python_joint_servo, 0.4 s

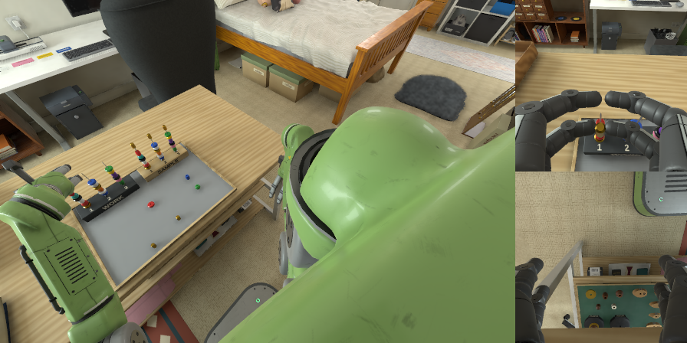R joints 51 -35 69 79 119 149 -21, 286 -449 -5, 0 0 -100, 1 100 0, 126, tips 18 -74 147, 18 74 147, -18 74 147, -18 -74 147. L joints -14 0 51 76 145 80 -101, 706 91 197, 86 -1 -50, -1 -100 0, 2, tips 18 11 129, 18 -8 128, -18 -12 130, -18 12 130. Torso joints 631. Base. Camera 82 -55 669, 40 -44 -81, -74 -68 0
right.servo_j([0.887, -0.603, 1.206, 1.371, 2.076, 2.602, -0.373])
right.gripper.move(0.126)
right.move_thumb(0.018, -0.074, 0.147)
right.move_index(0.018, 0.074, 0.147)
right.move_middle(-0.018, 0.074, 0.147)
right.move_ring(-0.018, -0.074, 0.147)
left.servo_j([-0.247, 0.003, 0.885, 1.322, 2.525, 1.403, -1.771])
left.gripper.move(0.002)
left.move_thumb(0.018, 0.011, 0.129)
left.move_index(0.018, -0.008, 0.128)
left.move_middle(-0.018, -0.012, 0.130)
left.move_ring(-0.018, 0.012, 0.130)
torso.move(0.631)
base.move(0.000, 0.000, 0.000)

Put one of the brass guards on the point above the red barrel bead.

right.servo_j([0.886, -0.602, 1.206, 1.370, 2.076, 2.602, -0.373])
left.servo_j([-0.241, 0.053, 0.863, 1.277, 2.537, 1.381, -1.764])
left.move_index(0.018, -0.008, 0.129)
left.move_middle(-0.018, -0.008, 0.129)
left.move_ring(-0.018, 0.008, 0.129)
